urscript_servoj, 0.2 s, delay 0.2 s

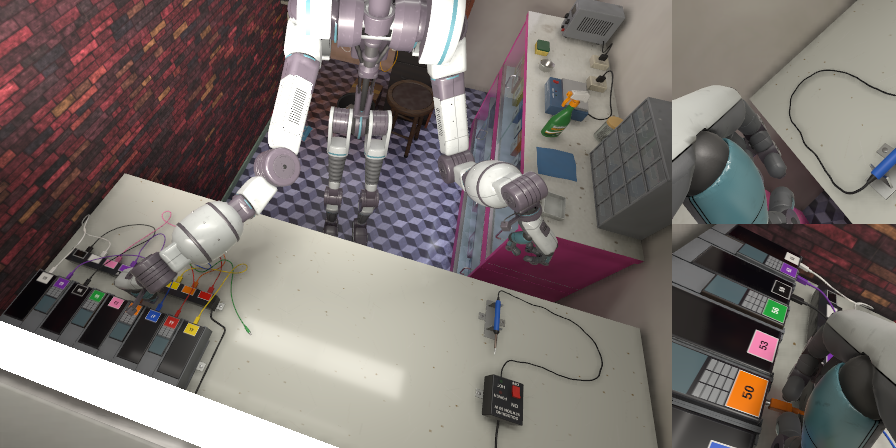R joints 66 5 57 46 -78 -73 78, 773 -676 59, 12 -4 -99, -37 -93 -1, 2, tips 22 42 133, 27 75 135, 9 54 88. L joints 30 18 9 111 -15 -110 39, 621 483 200, 0 1 -100, -50 -87 -1, 3, tips 24 -41 133, 27 -75 135, 9 -55 93. Torso joints 568. Base. Camera 1072 -109 1102, -50 2 -86, -4 100 5
servoj([1.1510, 0.0792, 1.0004, 0.8008, -1.3644, -1.2761, 1.3644]) # right
rq_move(250) # right
set_thumb([0.022, 0.042, 0.133]) # right
set_index([0.027, 0.075, 0.135]) # right
set_middle([0.009, 0.054, 0.088]) # right
servoj([0.5244, 0.3207, 0.1565, 1.9390, -0.2573, -1.9284, 0.6749]) # left
rq_move(249) # left
set_thumb([0.024, -0.041, 0.133]) # left
set_index([0.027, -0.075, 0.135]) # left
set_middle([0.009, -0.055, 0.093]) # left
set_torso([0.568])
set_base([0.000, 0.000, 0.0000])

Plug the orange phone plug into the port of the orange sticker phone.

servoj([1.1258, 0.0490, 1.0047, 0.8776, -1.3545, -1.2866, 1.3113]) # right
rq_move(248) # right
set_thumb([0.023, 0.041, 0.133]) # right
set_middle([0.009, 0.054, 0.092]) # right
set_thumb([0.024, -0.042, 0.134]) # left
set_index([0.027, -0.075, 0.136]) # left
set_middle([0.009, -0.055, 0.094]) # left
